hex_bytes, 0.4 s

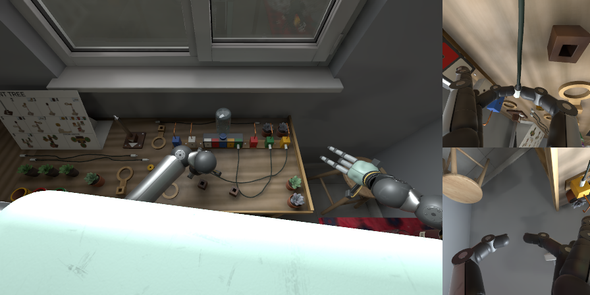R 501 616 267, 23 72 66, -89 -12 45, 21, tips 0 -20 129, 23 103 129, 0 19 131, -23 98 133. L -118 729 311, -27 90 34, -48 18 -86, 7, tips 0 15 128, 23 -84 143, 0 -9 131, -23 -75 146. Base. Camera 1555, 0 87 48, 100 0 0

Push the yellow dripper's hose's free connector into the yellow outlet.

800800800800800800D6180080080080080080080080080080080080087D66C6FAA34904A8EFFF8007A37B18007F27F58008827808007F17F8800800800
